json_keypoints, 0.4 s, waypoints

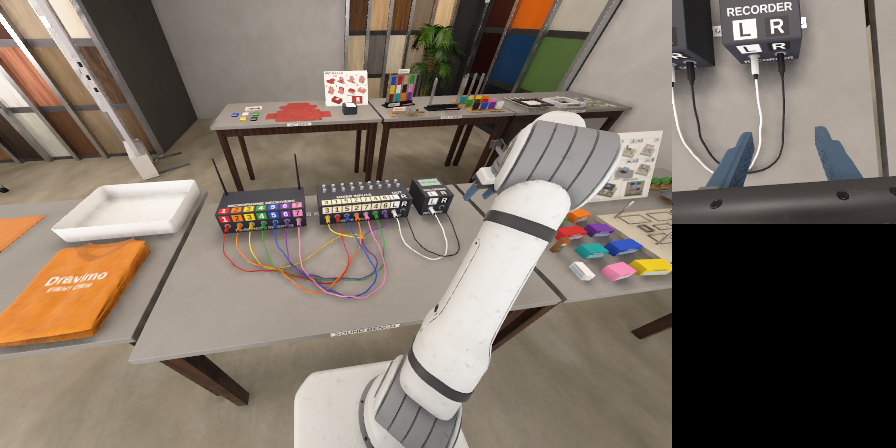R 560 -412 1048, 33 0 -94, 1 -100 0, 60. Base. Camera 6 139 1491, 73 -10 -68, -13 -99 0
{"arm": {"points": [520.3, -412.9, 1161.5, 559.9, -372.6, 1048.4, 560.4, -452.1, 1048.2]}, "base": [0.0, 0.0, 0.000]}

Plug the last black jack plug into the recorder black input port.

{"done": true}
